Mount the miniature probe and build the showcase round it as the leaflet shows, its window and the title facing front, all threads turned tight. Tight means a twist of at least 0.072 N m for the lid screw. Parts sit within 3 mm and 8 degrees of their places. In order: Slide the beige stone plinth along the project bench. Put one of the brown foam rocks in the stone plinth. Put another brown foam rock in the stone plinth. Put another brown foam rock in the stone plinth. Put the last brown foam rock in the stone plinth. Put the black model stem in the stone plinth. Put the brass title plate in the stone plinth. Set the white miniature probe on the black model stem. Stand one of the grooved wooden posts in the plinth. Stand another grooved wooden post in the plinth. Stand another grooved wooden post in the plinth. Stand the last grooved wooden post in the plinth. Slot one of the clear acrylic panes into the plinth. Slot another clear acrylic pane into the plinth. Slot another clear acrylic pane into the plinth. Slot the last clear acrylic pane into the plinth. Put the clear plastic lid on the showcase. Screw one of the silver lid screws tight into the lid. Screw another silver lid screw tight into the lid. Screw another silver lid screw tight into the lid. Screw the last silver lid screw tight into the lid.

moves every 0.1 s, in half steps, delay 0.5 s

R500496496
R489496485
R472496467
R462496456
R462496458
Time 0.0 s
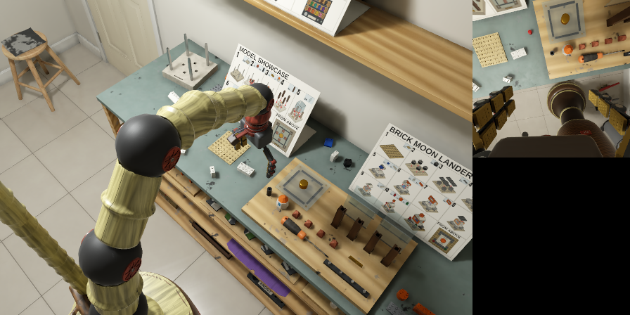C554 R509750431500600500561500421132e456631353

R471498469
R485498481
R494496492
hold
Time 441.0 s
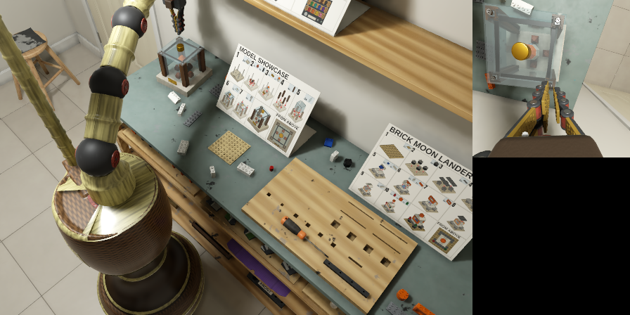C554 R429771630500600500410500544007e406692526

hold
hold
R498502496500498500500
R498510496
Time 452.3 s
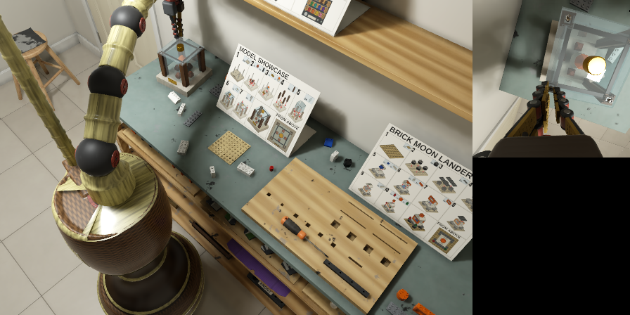C554 R427776629500600500447500415007e405691526

hold
hold
hold
hold
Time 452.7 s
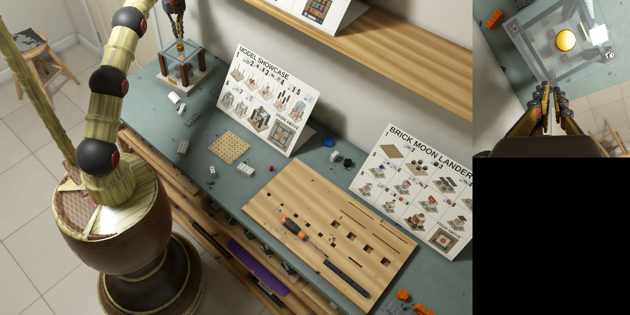C554 R427776630500600500410500457009e406692527

hold
hold
R498498494
hold
hold
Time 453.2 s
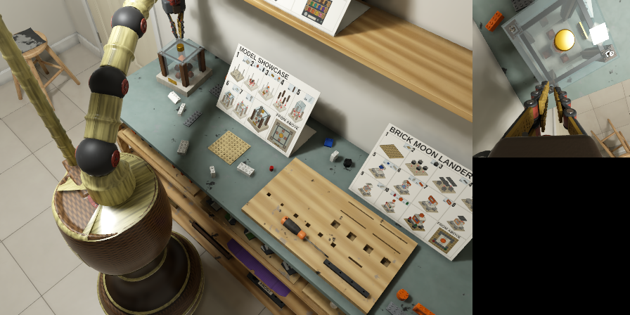C554 R428776630500600500410500457013e406692527

hold
R498494494502450500500
R496492494502400500500
R494492492500378500500
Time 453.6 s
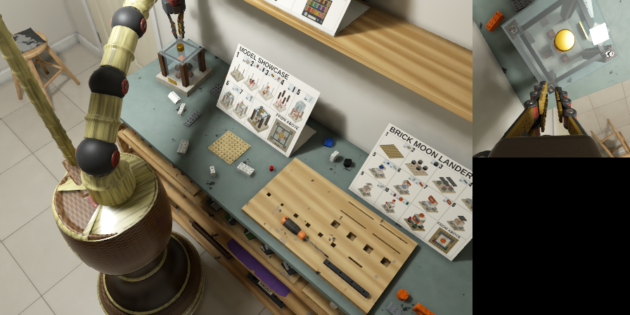C554 R428776630500600500410500457014e405692526

R494494490500376500500
R496496490500374500500
R501494488500374500500
R503496488500376500500
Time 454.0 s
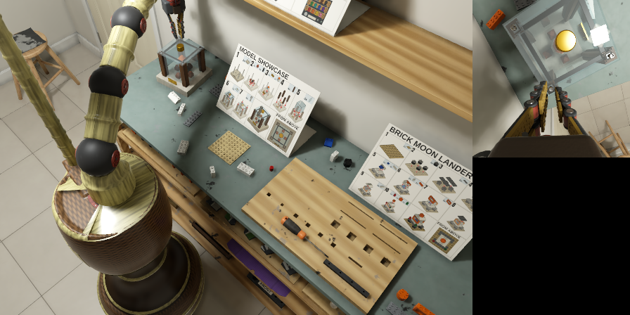C554 R427776629500600500422501437014e405691526

R503496488500376500500
R502498490500376498500
R504496492500376498500
R504496494500376500500
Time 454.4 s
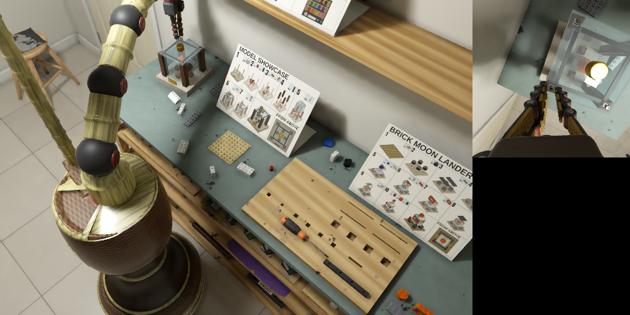C554 R426776628500600500501500400014e405689525

R506494494500376500500
R506496496500376500500
R506494496500374500500
R506496498500374500500
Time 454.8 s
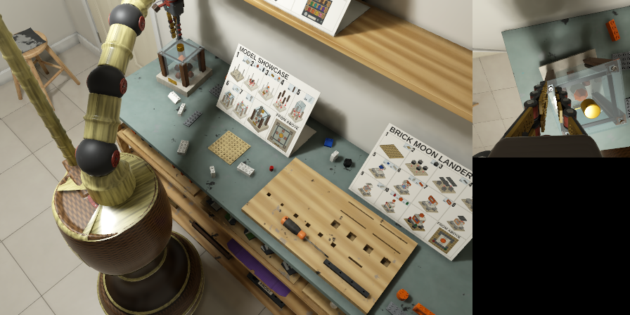C554 R427776627500600500578500438014e405688524

R506496500502376500500
R504498500500376498500
R502496502500376498500
R500496502500376500500
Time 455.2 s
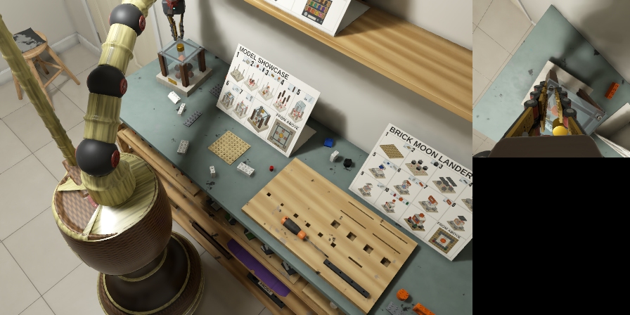C554 R428776627500600500597500522014e406688524

R500496502500376500500
R498496502502374500500
R496498502502374500485
R496498502500376500500
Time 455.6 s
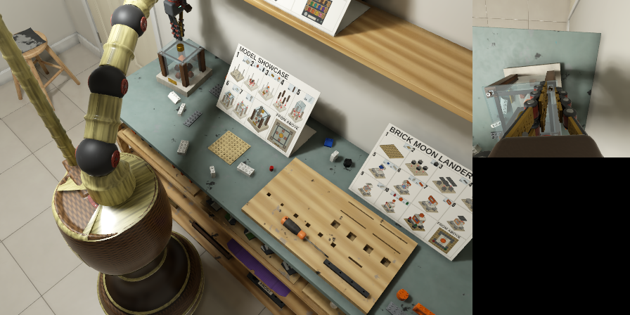C554 R430776627500600500543500590014e406690525

R494498502500384500500
R496498498502426500500
R498496496502470500500
hold
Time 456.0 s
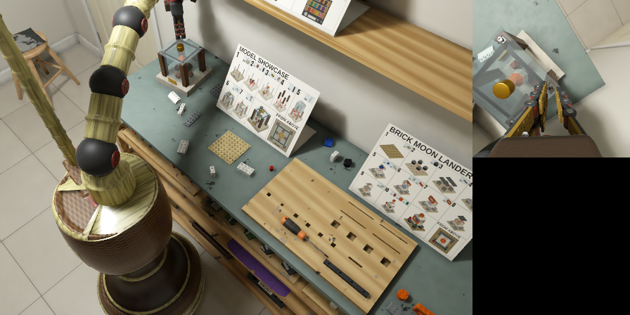C554 R430776629500600500456500590014e407691526

hold
hold
hold
hold
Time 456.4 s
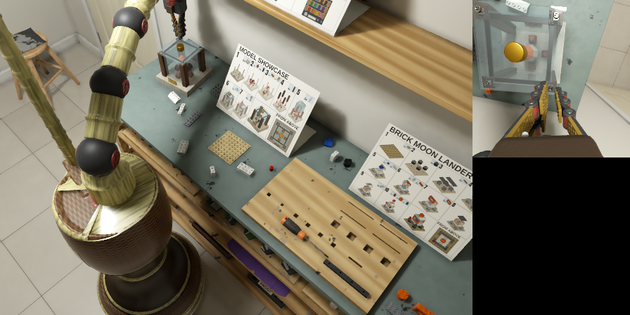C554 R429777630500600500410500543008e406692526

hold
hold
R498492496
hold
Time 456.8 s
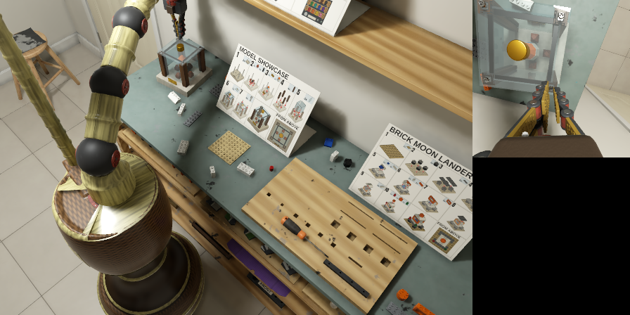C554 R429777630500600500410500543007e406692526

hold
R500494494500550500500
R502496492500600500500
R502496490500624500500
R500496490500626500500
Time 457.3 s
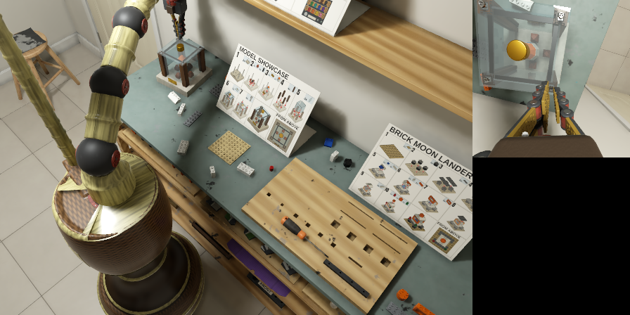C554 R429777630500600500410500543007e406692526

R498496490500626500500
R498496490502626500500
R496496490502626500500
R494496492500626502500
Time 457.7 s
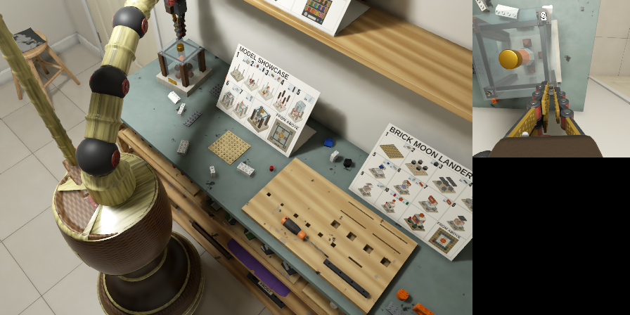C554 R430777629500600500437500578007e406692526

R492496492500628502500
R492496494502628500500
R492496496502626500500
R492496498502626500500
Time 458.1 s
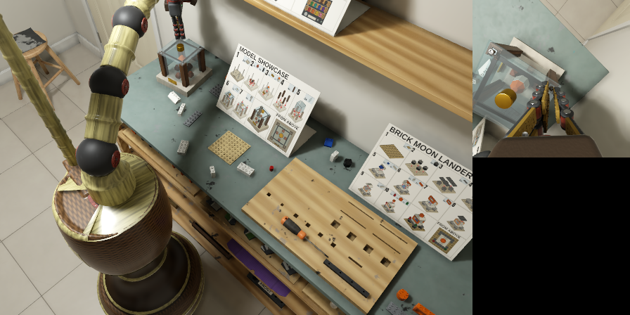C554 R430777628501600500521500598007e406690525

R492496500502626500500
R492496502502626500500
R494496502502626500500
R494496504502626500500
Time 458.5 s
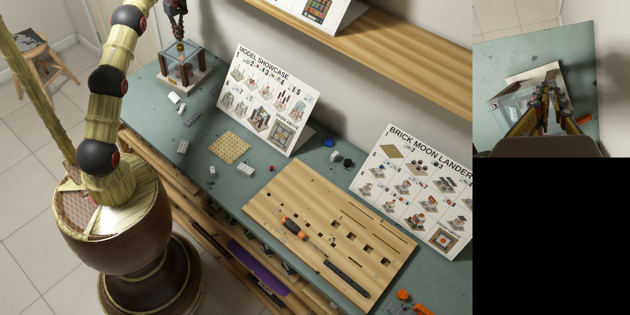C554 R429777626500600500590500544007e406688524

R496496504502626500500
R498496506502626500500
R500496506502626500500
R502496504502626500500
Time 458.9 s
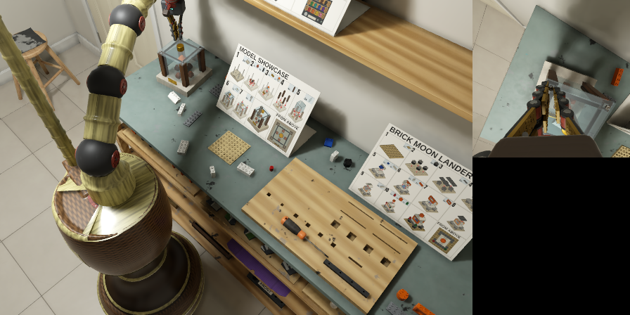C554 R427777626500600500590500457008e405689524

R502496504502626500500
R504496502502626500500
R506496502502626500500
R506496500500616500510
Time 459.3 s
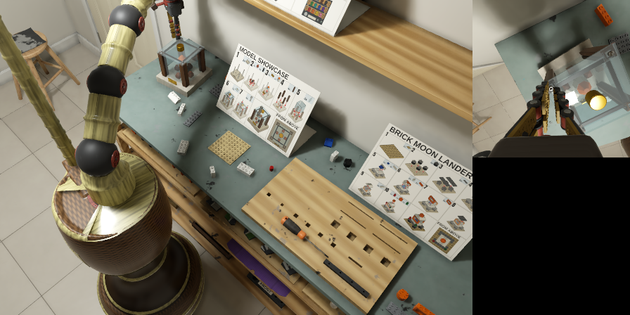C554 R426777628500600499523499403008e405690526

R504496498500574498507
R502496496500530498500
hold
hold
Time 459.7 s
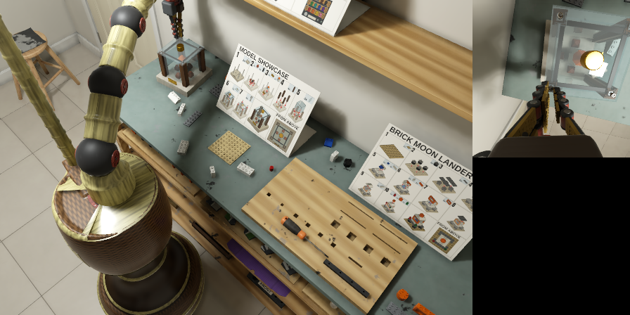C554 R427777629500600500437500422008e405691526

hold
hold
hold
hold
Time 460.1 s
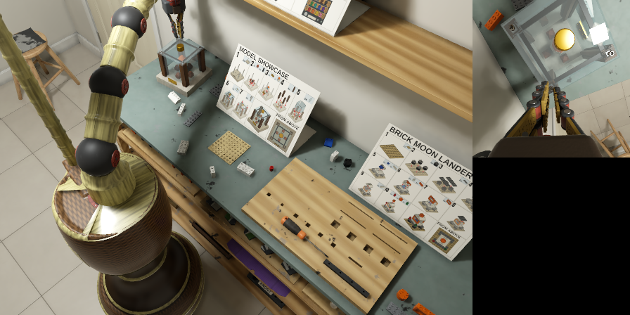C554 R428777630500600500410500457013e406692527

hold
R496494494502450500500
R494490492500400500500
R494490490500376500500
R496492490500376500500
R499496488500376500500
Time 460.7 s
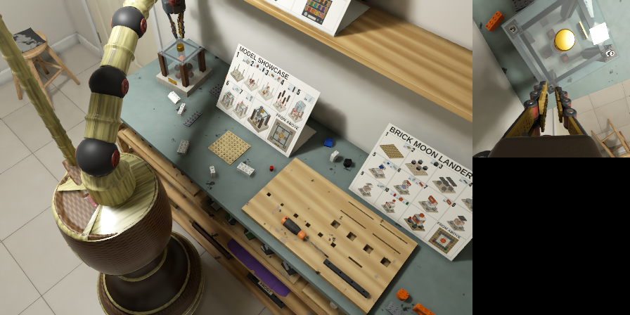C554 R428776630500600500410500457015e406692527

R498494490500376500500
R500496490500374500500
R503496488500374500500
R505498488500376500500
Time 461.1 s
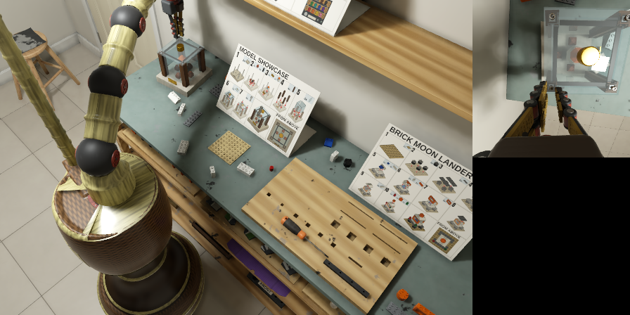C554 R427776629500600500467500406015e405690526

R504496492500376500500
R504496494500376500500
R506494494500376500500
R506494494500376500500
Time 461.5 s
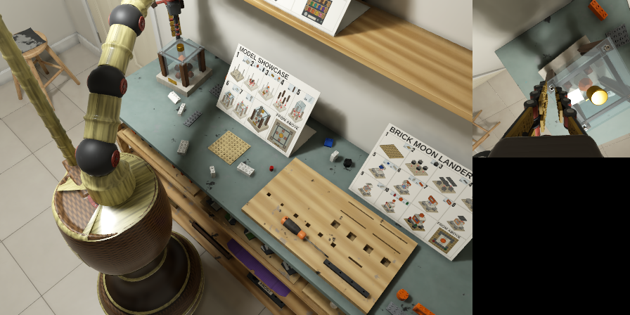C554 R427776627500600500554500416015e405689524

R506496496502376500500
R506496498502374500500
R506496500500374498500
R504496502500376498500
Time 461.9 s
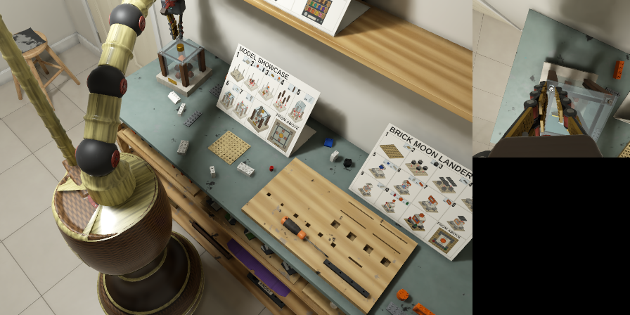C554 R428776627500600500599500489015e406688524

R500498502500376500500
R500496502500376500500
R500494502502376500500
R498496502502376500500
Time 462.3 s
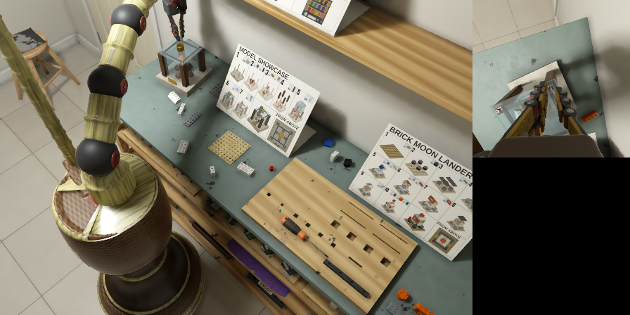C554 R430775627500600500570500571015e406689524

R498498502502376500485
R496500502500374498500
R494500500500382498500
R494500498500426500500
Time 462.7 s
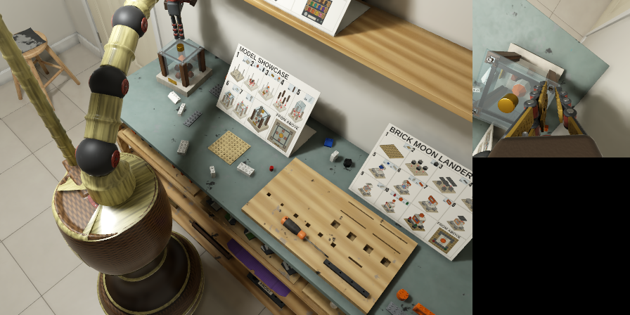C554 R430776628500600500488500599015e407691526

R498496496502472500500
hold
hold
hold
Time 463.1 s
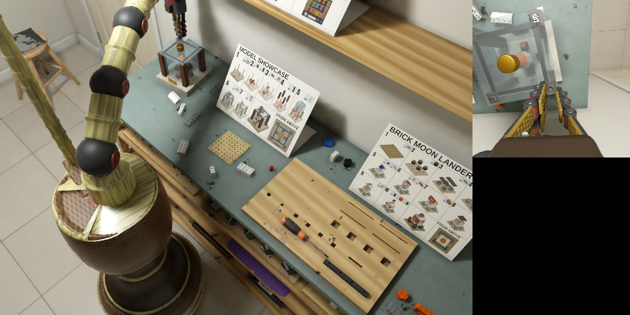C554 R429776630500600500416500554015e406692527

hold
R500496494500550502500
R502496492500600502500
R502496490500622500500
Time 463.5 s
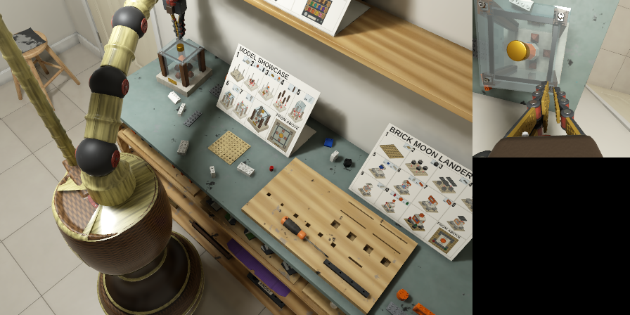C554 R429777630500600501410500543008e406692526

R502496490500624500500
R500496490500624500500
R498496490500624500500
R496496490500624502500
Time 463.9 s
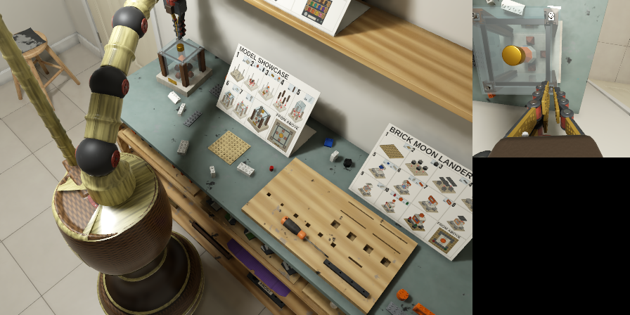C554 R429777629500600500430499571007e407692526

R494496492500624502500
R494496492500626502500
R492496494500626500500
R492496496500624500500
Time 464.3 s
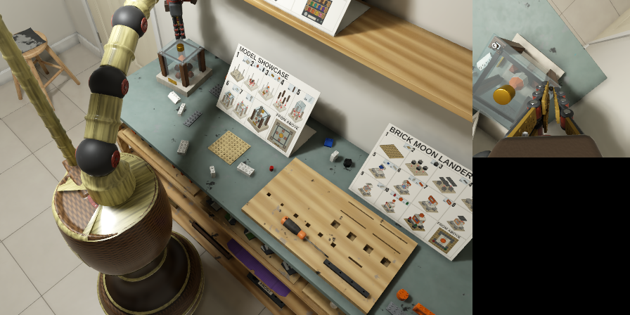C554 R430777628501600501511499599007e406690525

R492496496502624502500
R492496498502624502500
R492496500502624502500
R494496502500624500500
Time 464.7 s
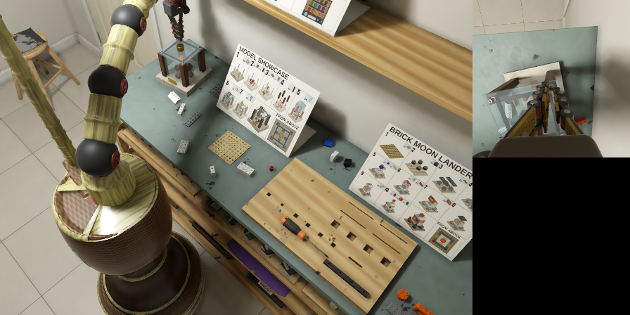C554 R429777626501600500585499553007e406689524

R494496502502626500500
R496496504502626500500
R498496504502624500500
R498496504502624500500
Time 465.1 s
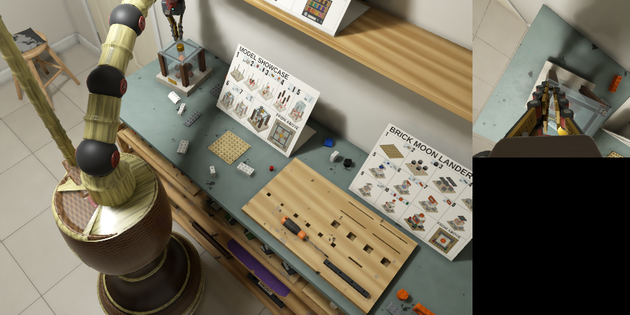C554 R428777626500600500594500467007e405688524

R500496504502624500500
R502496504502624500500
R504496502502624500500
R504496502502624500500
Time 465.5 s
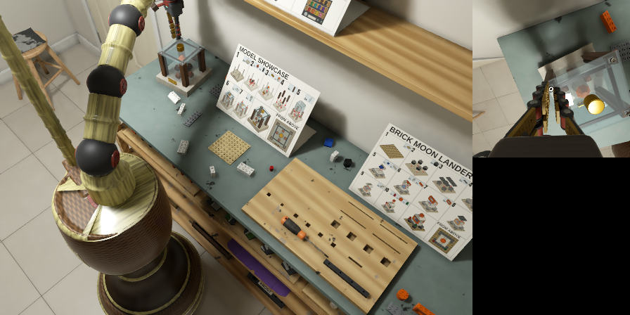C554 R426777627500600499533499405007e405690525

R504496500502616500510
R504496498502576500507
hold
R500496496
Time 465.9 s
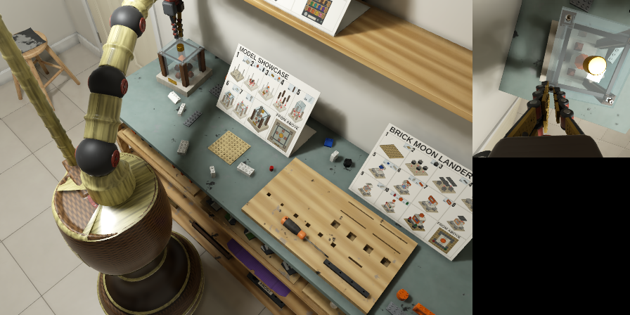C554 R427777629500600500447500415007e405691526

hold
R498496496500500500500
hold
hold
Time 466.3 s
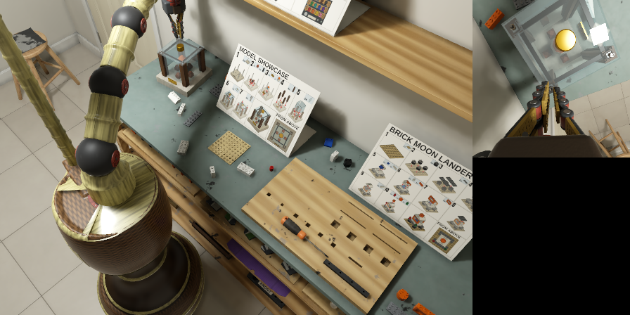C554 R427777630500600500410500457008e406692526

R498494494500450500500
R496490492500400500500
R494490490500376500500
R495492488502376500500
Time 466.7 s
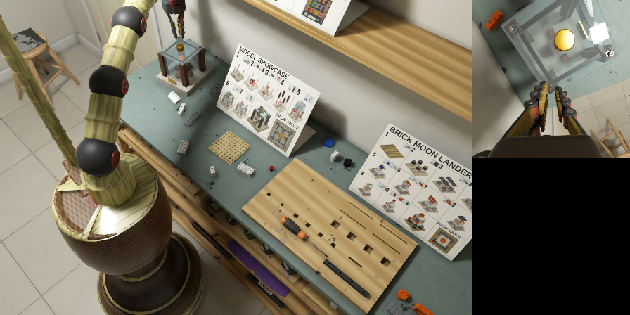C554 R427776630500600500410500457014e406692526

R497496488502376500500
R500494490500376498500
R500496490500374498500
R500498490500374500500
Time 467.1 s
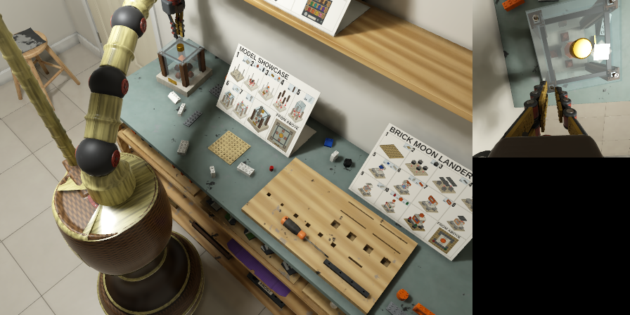C554 R427776629500600500447500415014e405691526

R504496490500376500500
R506494490500376500500
R506496492500376500500
R506496494500376498500
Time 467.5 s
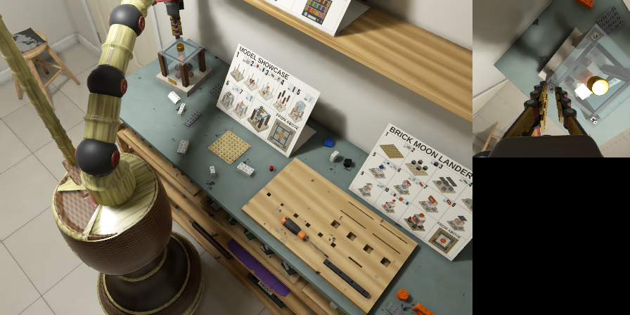C554 R427776628500600500533500406014e405689525

R506496496500376498500
R504494498500376500500
R506496498500376500500
R506496500500374500500
